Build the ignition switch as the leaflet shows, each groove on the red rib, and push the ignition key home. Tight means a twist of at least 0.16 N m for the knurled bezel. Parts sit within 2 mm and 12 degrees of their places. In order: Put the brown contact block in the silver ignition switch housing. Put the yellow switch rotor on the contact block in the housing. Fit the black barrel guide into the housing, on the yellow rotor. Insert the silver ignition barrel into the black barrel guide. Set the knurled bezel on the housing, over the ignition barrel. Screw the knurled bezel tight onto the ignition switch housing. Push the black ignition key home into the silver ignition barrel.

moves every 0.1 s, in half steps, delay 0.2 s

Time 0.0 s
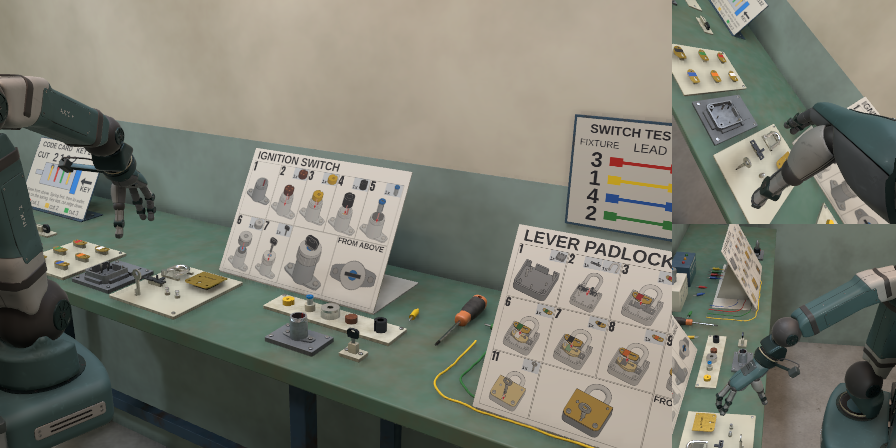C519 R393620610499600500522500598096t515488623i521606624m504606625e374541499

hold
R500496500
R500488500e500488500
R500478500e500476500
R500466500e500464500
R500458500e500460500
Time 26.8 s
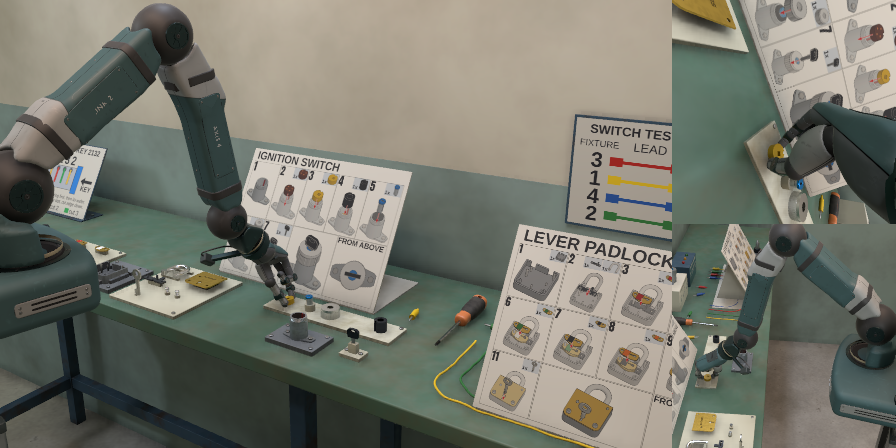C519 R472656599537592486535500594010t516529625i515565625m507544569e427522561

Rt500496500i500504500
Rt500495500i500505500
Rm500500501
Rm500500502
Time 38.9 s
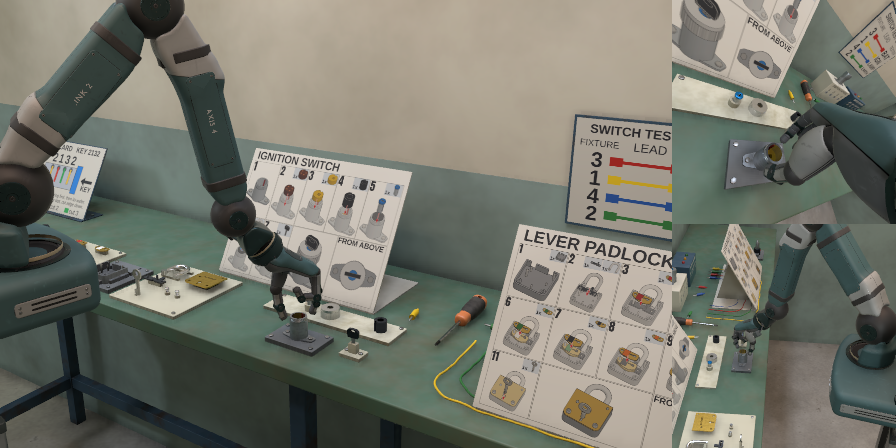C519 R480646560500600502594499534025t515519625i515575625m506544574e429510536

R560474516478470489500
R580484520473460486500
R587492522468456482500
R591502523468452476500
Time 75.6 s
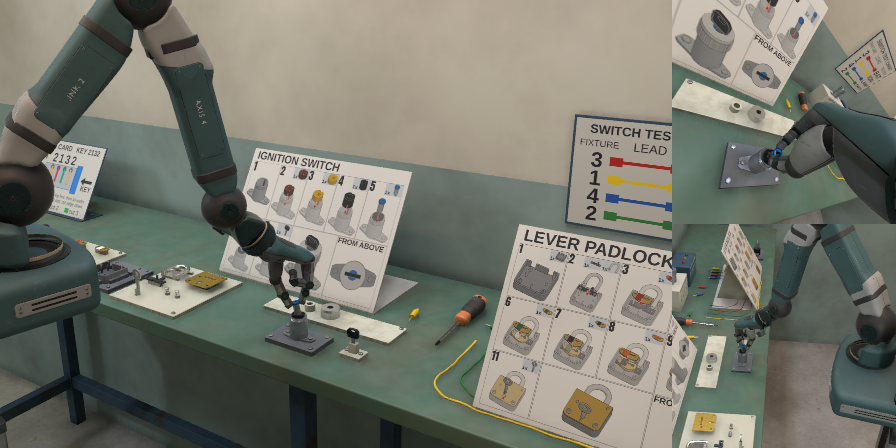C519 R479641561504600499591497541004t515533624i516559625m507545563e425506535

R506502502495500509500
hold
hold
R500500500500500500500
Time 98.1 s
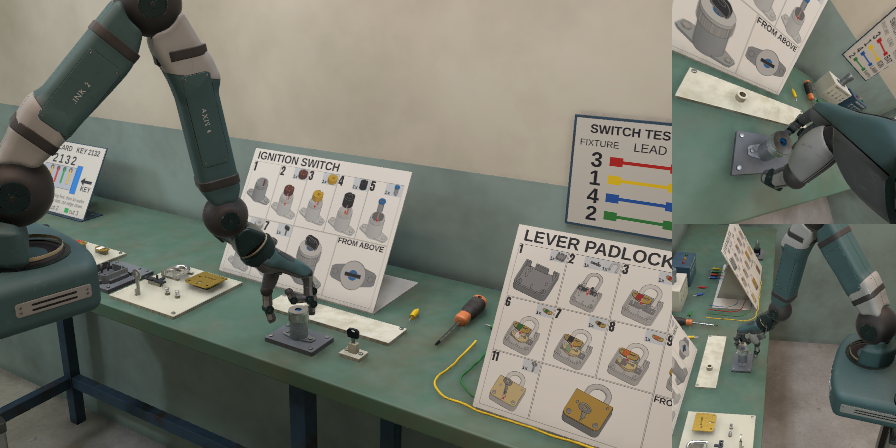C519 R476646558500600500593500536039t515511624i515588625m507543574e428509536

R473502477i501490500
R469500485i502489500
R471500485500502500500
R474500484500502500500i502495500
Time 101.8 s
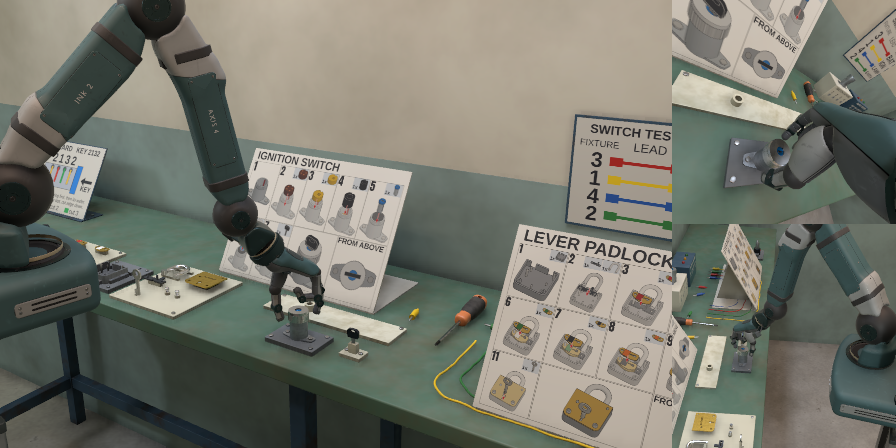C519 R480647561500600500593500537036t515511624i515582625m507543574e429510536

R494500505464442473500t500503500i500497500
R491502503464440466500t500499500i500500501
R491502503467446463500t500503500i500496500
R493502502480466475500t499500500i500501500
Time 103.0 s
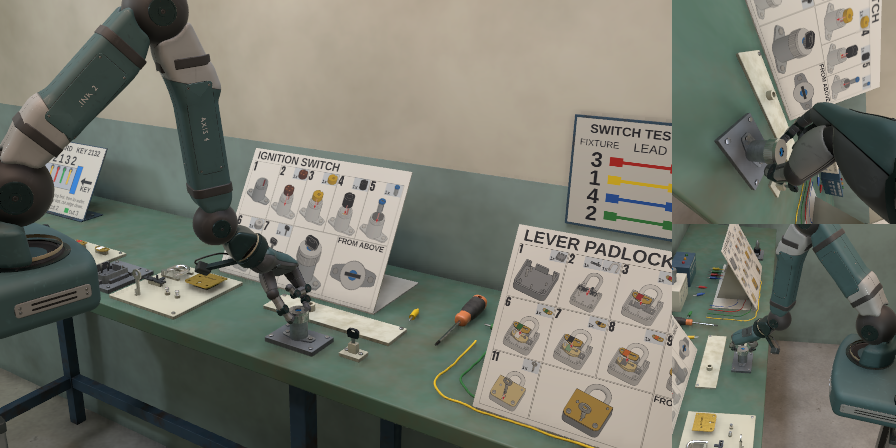C519 R479646561541588475553500585023t515520624i515574625m507543574e430512541

Rt500499500i500499500
Rt501507498i501491498m500500499
Rt501516496i502482496m500500497
R500500500501504502500t502522494i503477494
R502498499514522517500i503479494m500500497
R507498498526544533500i502478494m500500497
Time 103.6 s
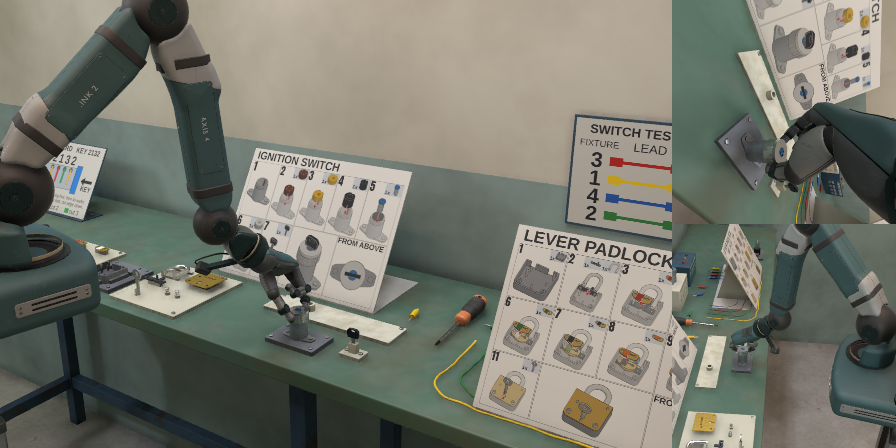C519 R479646561540588475553500585019t515523624i515571625m507543572e430512541

R507496496533556537500t503521494i502479494m500500497
R508496494535560531500t505522494m500500497
R507498492536560525500
R505498491535560521500t508522494m500500497
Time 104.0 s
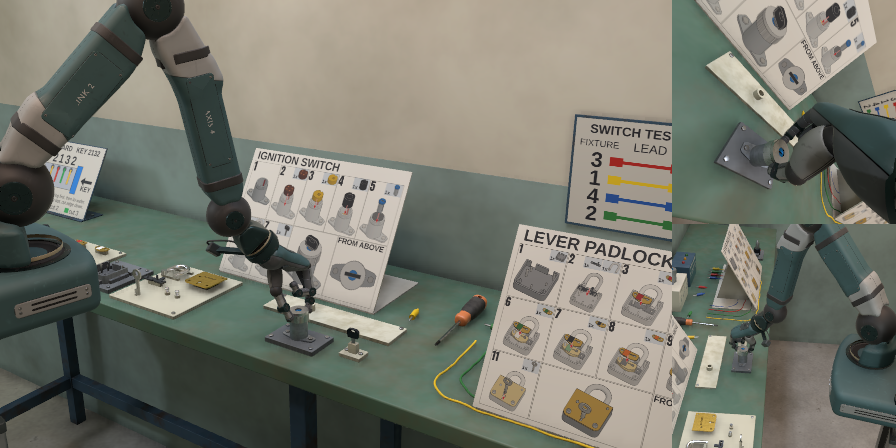C519 R479646561512598486580500561018t511523624i515570625m507543568e429510538

R503500490537560517500
R501500490540560512500t511522494m500500497
R499502489541560508500
R499502489544558505500t514521495m500501498
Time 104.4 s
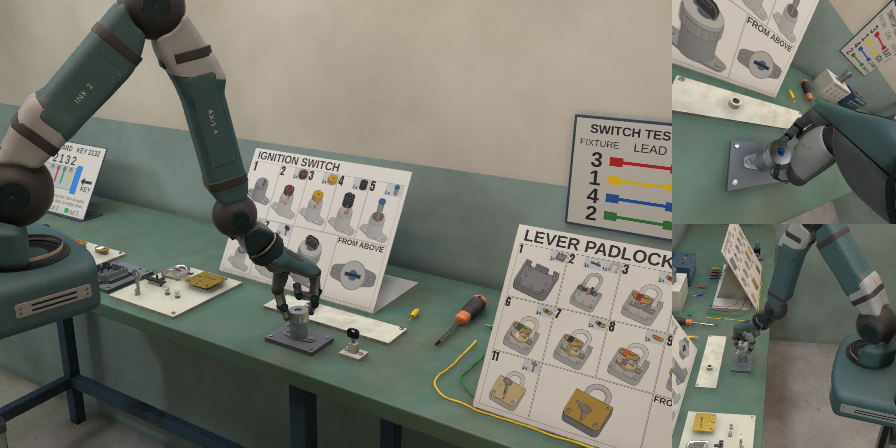C519 R480646561498600507596500528018t507524623i516570625m507543565e429510536

R498504487544554501500
R496504486543548496500
R495504488542542494500t514521495m500501500
R495506488540538491500
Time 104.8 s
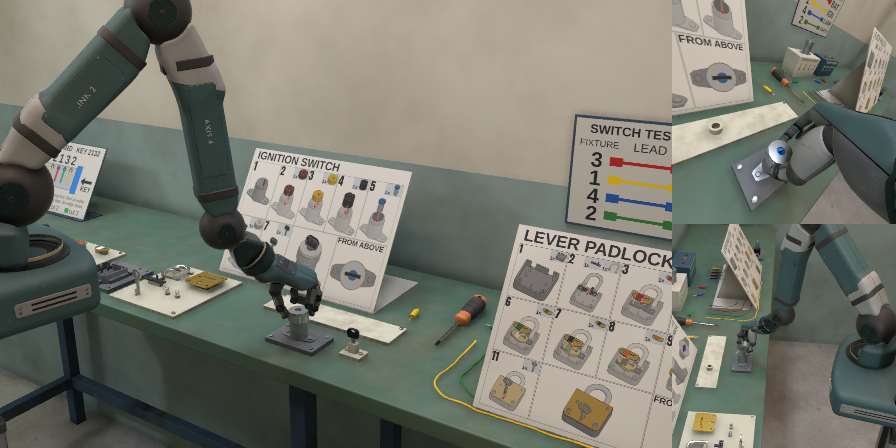C519 R479646561506592540599500486019t512524624i516571625m507544563e433513536

R495504488534530491500
R497504491526520491500
hold
R498500493505504497500
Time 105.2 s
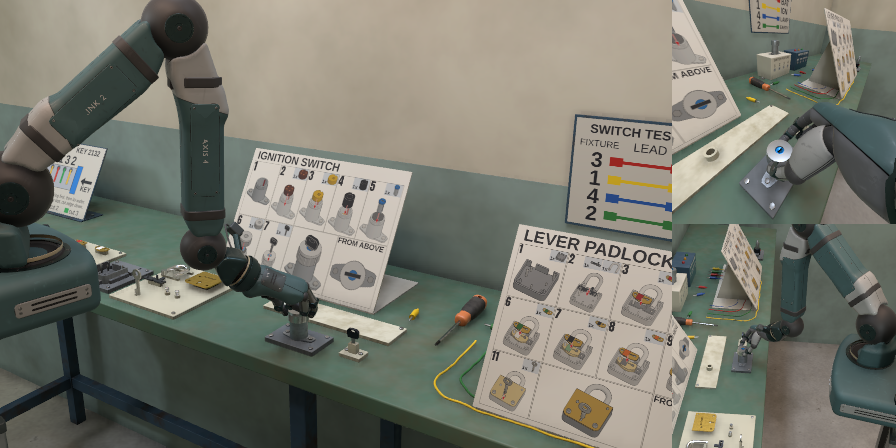C519 R479647561521579558594500466019t517524624i516571625m507545563e439519537

hold
R500500494t504520494
R500500500
hold
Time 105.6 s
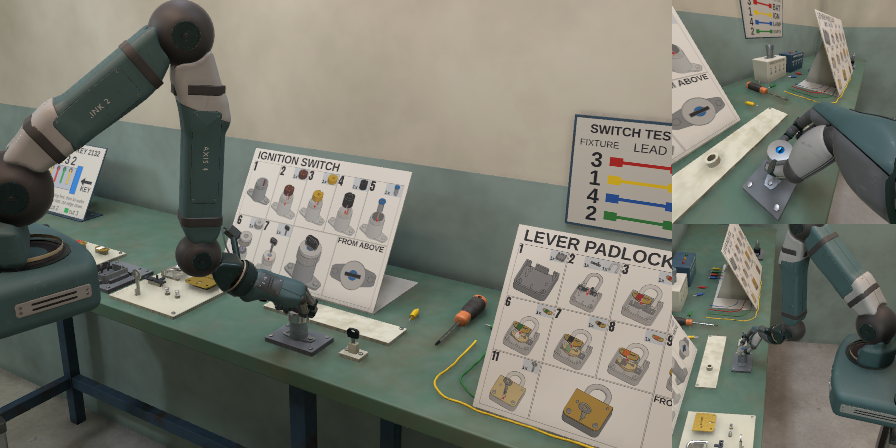C519 R479647561523577559594500465019t517524624i516571625m507545563e439520537

hold
hold
R500500500500500500500
hold
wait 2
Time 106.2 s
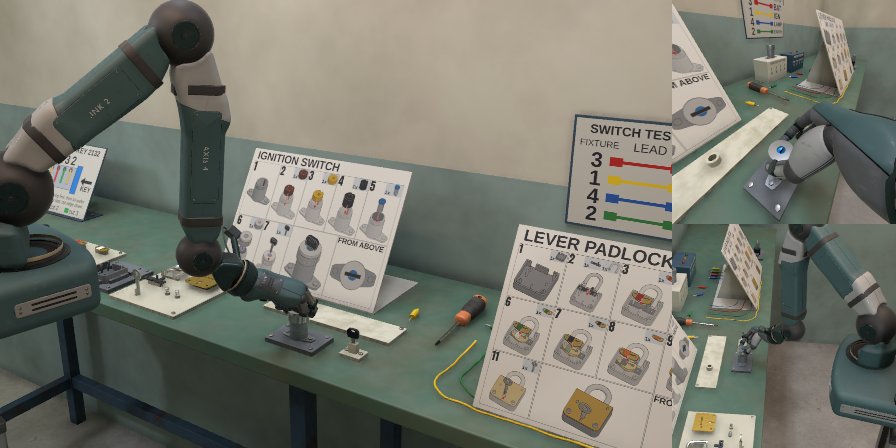C519 R479647561522577559594500465019t517525624i516572625m507545563e439520538

Rt504518495i502480494
Rt502509498i501490498
Rt500499500i500501500
Rt500498500i500502500
Rt500496500i500504500
Rt500494500i500504500m500499503
Rt499494500i500504500m500499506
Ri500501500
Rm500500506
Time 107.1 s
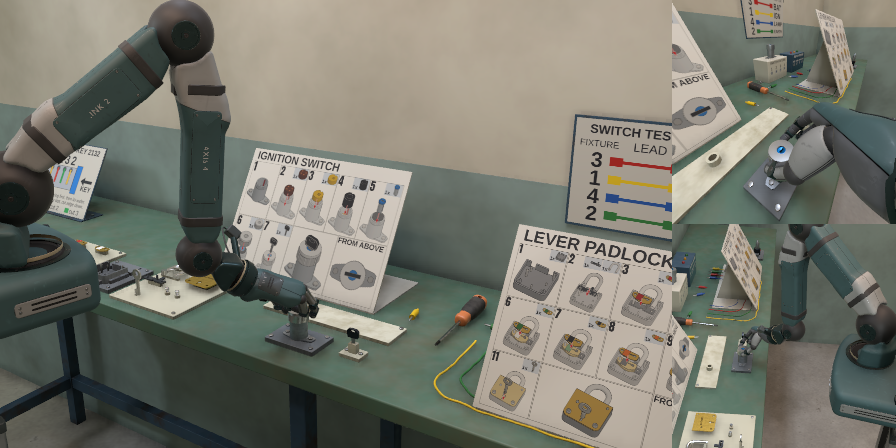C519 R479647561522577559594500465024t517521624i516576625m507545563e439520537

R506492495493496504500m500500506
R511478491479488508500
R520470487464478510500
R529472488453466511500
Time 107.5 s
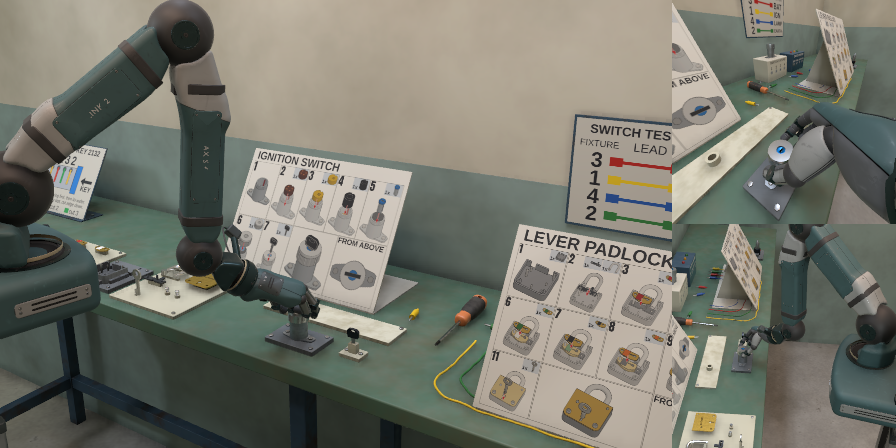C519 R480646561521579558594500466028t516517624i516577625m507544571e439519537

R535478488449458510500
R537484488452454507500
R535488488458454502500
R533492489461454499500
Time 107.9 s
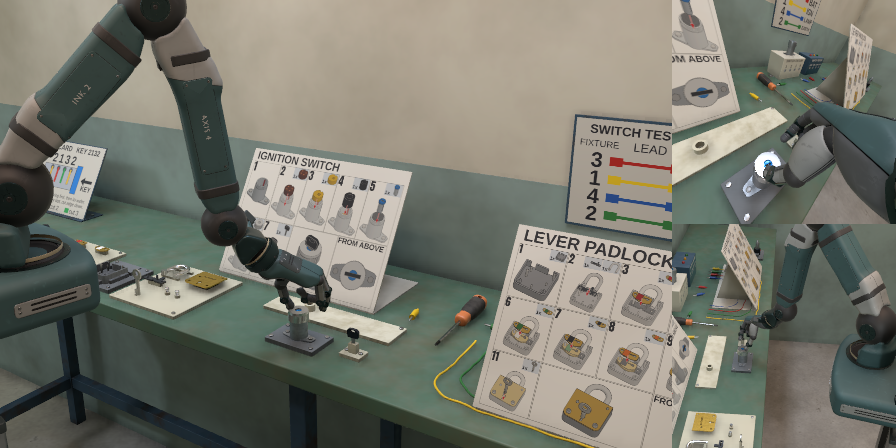C519 R484642558505593535599499487029t516517624i516577625m507544574e430509532

R533496489462454495500
R533498489464454494500
R531500486466454490500
R529502486467454486500
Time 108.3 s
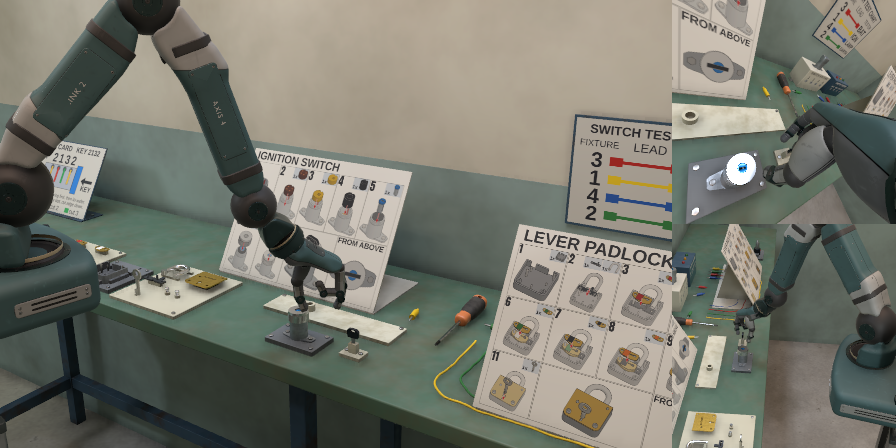C519 R491640554499600507598500520029t516517624i516577625m507544574e429508531

R527504485467454484500
R527506487466454480500
R525512487468456476500
R520516487467458471500
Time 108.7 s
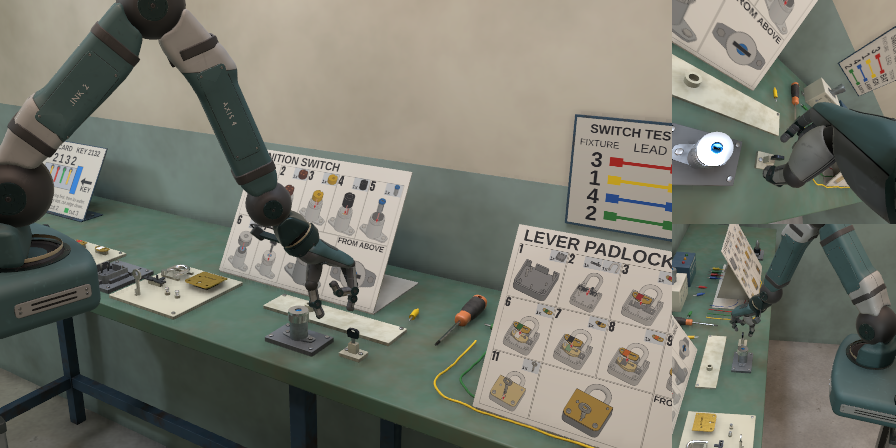C519 R498641550512598481585500553029t516517624i516577625m507544574e432510531

R518518489472466475500
R511520493480476482500
R506514495489488488500
R501508498
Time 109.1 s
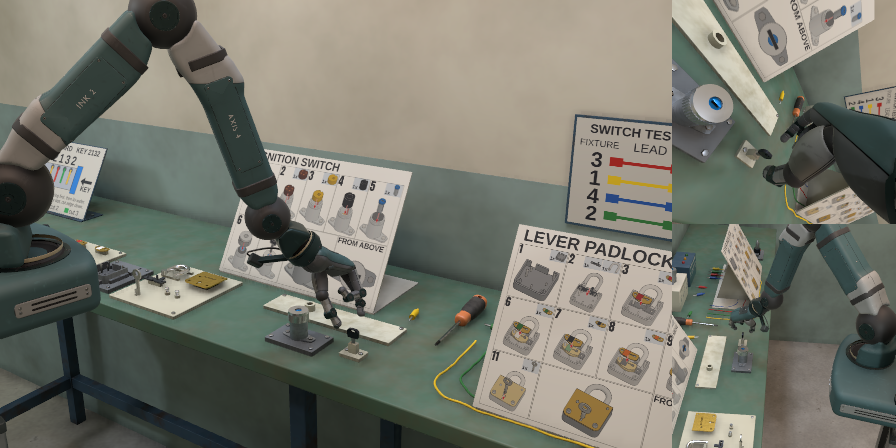C519 R503643548533589469569500573029t516517624i516577625m507544574e435513531

hold
hold
R500500500500500500500t499501500i499499500
R500508500t499512500i499488500
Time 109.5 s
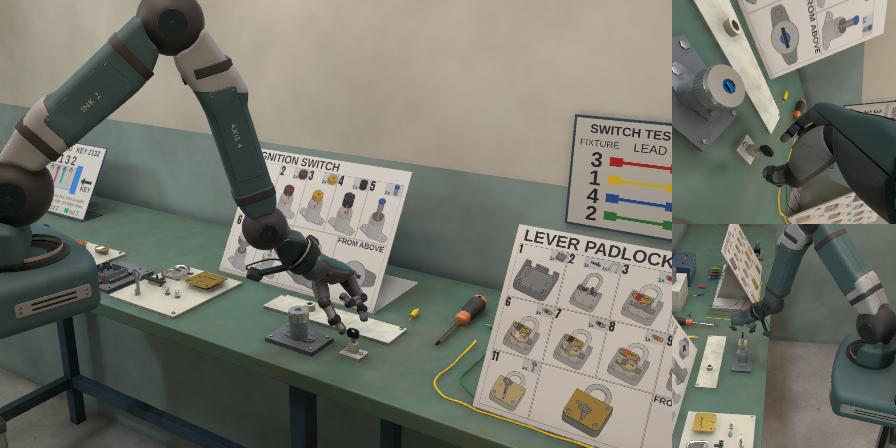C519 R504645547540586467564500577029t516517624i516577625m507544574e437516532

R499516502i500488500
R499522502t500511500i501487500
R499520502t500508500i500494500
R500514500t500502500i500496500
Rt500502501
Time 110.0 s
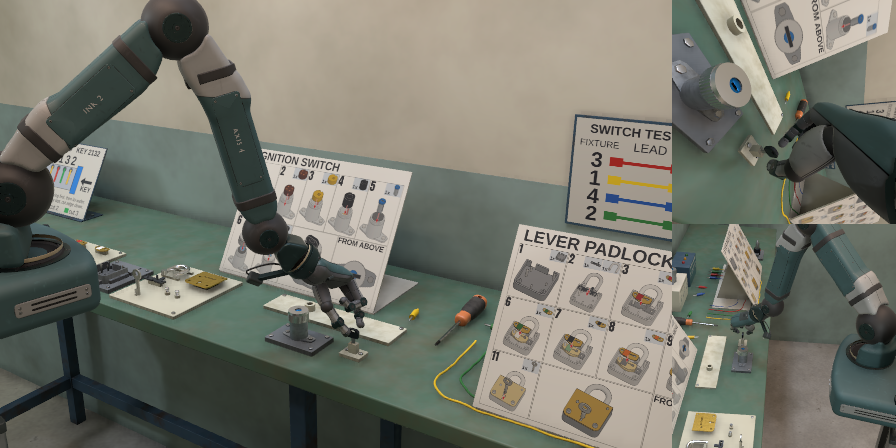C519 R504648547540586467564500577010t515529624i515564626m507544574e439518533

Rt501500500i500496499
Rt501508498i502490497m500500499
Rt500506500i501495500m499500501
Rt499503500i500498501
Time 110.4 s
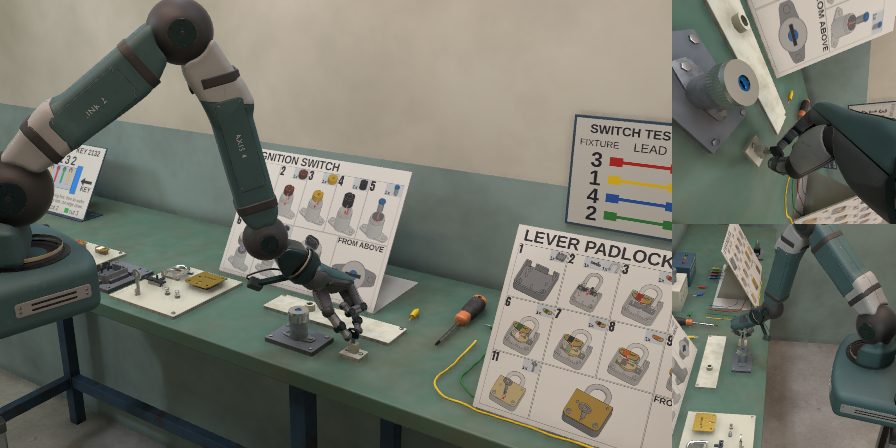C519 R504650547540586467564500577006t515531625i515561625m507544574e440519533

Rt499501501i499505501
Rt500504500
hold
Rt500505500
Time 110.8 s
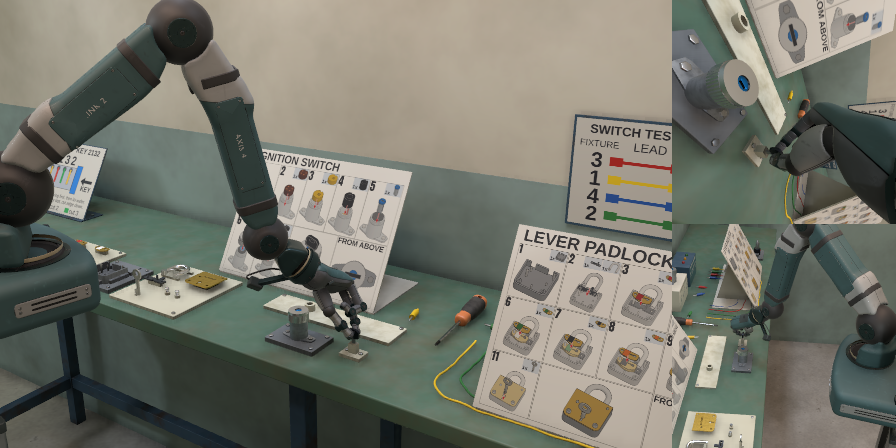C519 R504649547540586467564500577000t515536624i516557625m506544575e440519533

Rt500504500
Rt500502499i500498500m500499499
Rt501506497i501494498m500499497
Rt501509496i501491497
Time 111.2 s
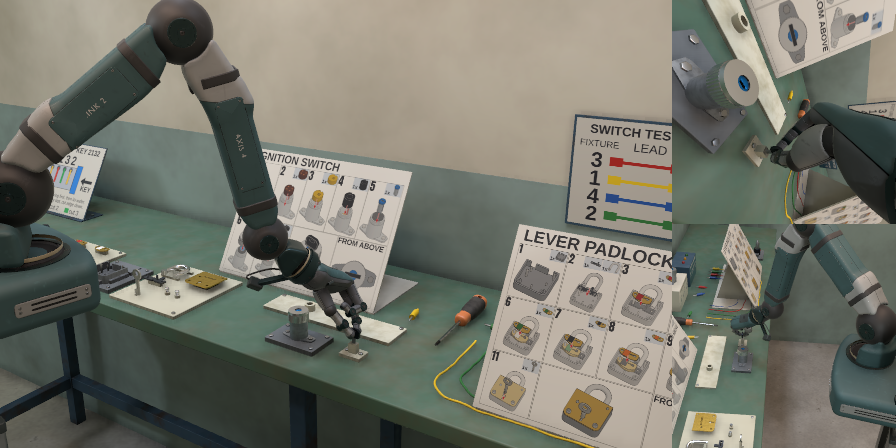C519 R504649547540586467564500577000t515540625i516559625m506544575e440519533

R500498500m500500497
R500492500t501509497m500500497
R500484500m500500497
R500472500m500500497
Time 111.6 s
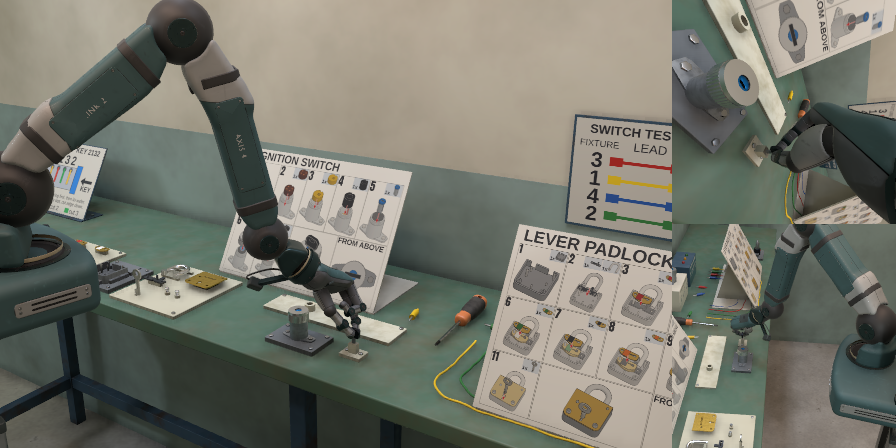C519 R504649547540586467564500577000t515541624i516556624m506543572e440519533

R500466500m500500497
R498464501
R493464502502500501500m500500497
R483456509504500501500
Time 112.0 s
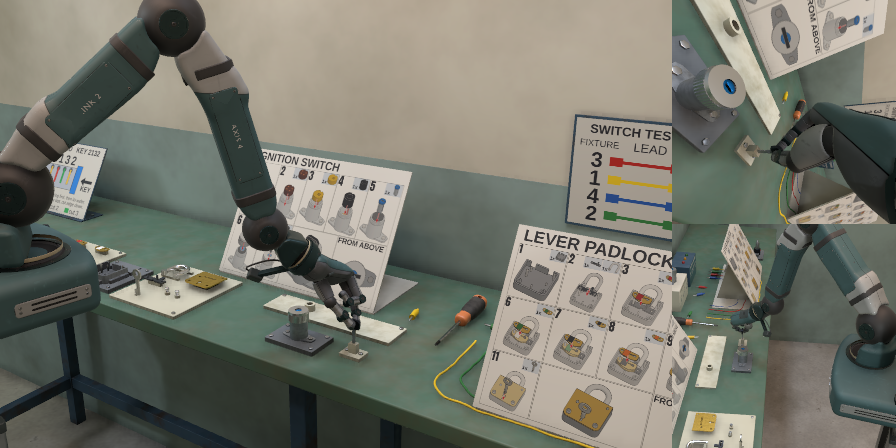C519 R504644547540586467564500577000t515541624i516557624m506544568e435514532

R468450517507502504500m500500497
R443454531510502507500
R425464542514502508500m500501497
R425482542514502508500
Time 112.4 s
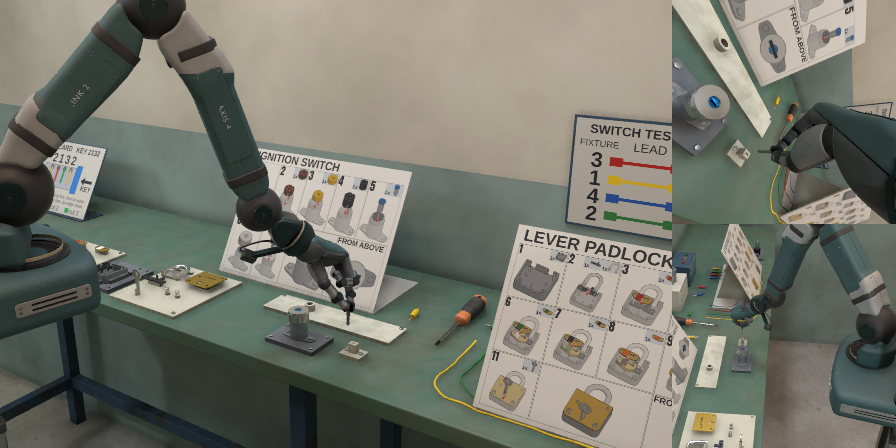C519 R500636549539587469565499576000t515541624i516557624m506544566e429508531

R437496535513502506500
R455506526509500505500
R466512521507500504500
R479516515
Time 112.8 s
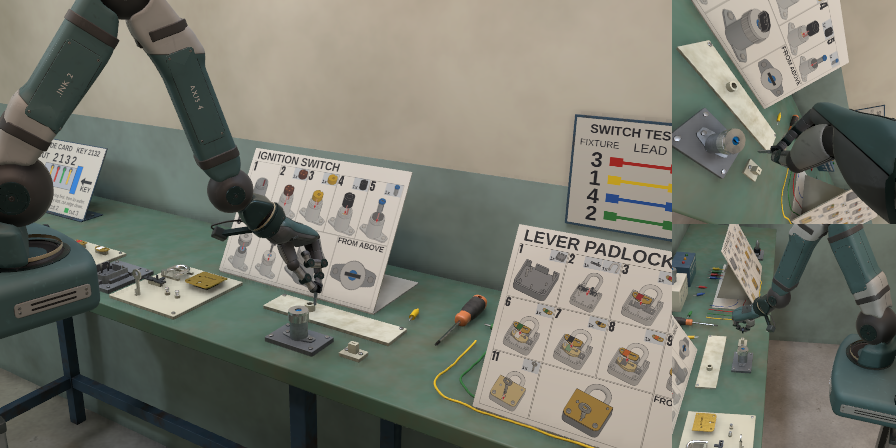C519 R485631558534591477566494575000t515541624i516557624m506545563e419502533

R487516509
R494510505502500501500
hold
hold
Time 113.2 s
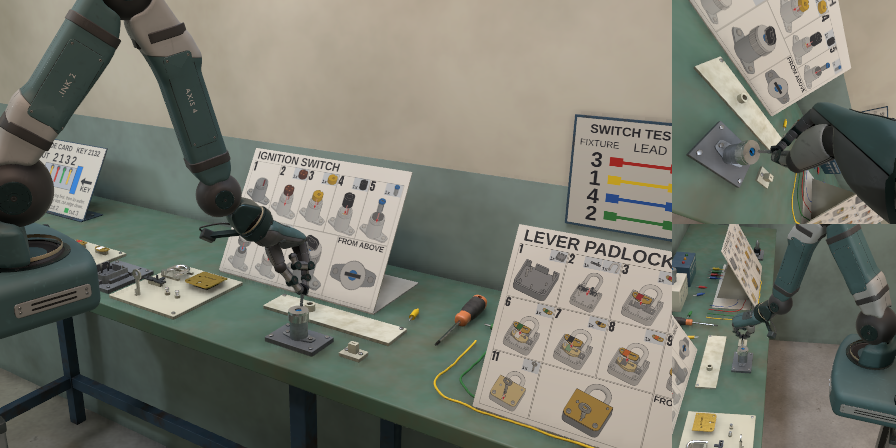C519 R481634560532593480566494575000t515541624i516557624m506545563e420503535

hold
hold
R494502498496496499500
R491504495494492498500
R494506498
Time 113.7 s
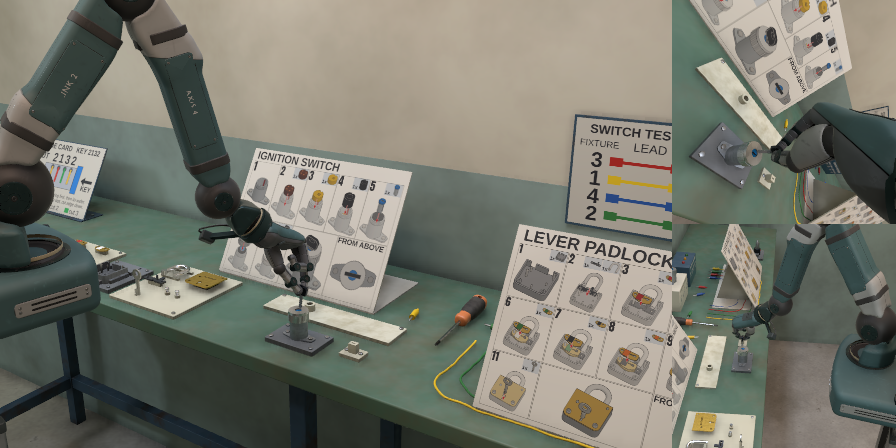C519 R481634560532593480566493575000t515541624i516557624m506545563e420503535

R500504500498498499500
R501504502
R501504502
hold
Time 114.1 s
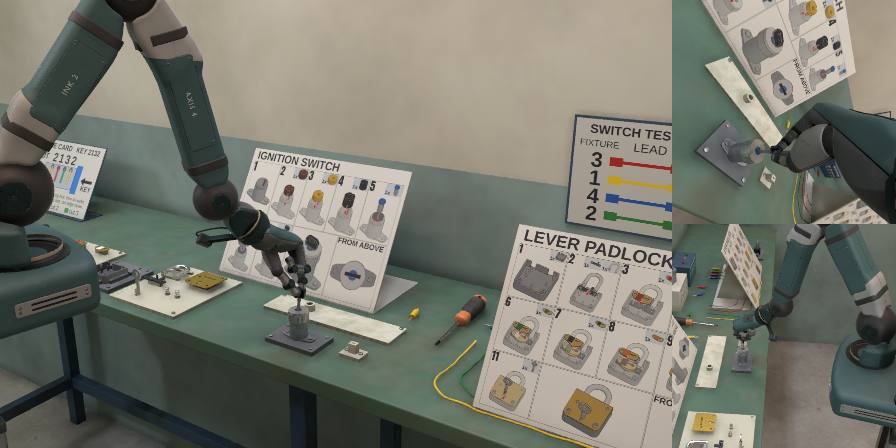C519 R480635560534592478563495577000t515541624i516557624m506545563e421503535

R502502501
R500504500
hold
R500502500
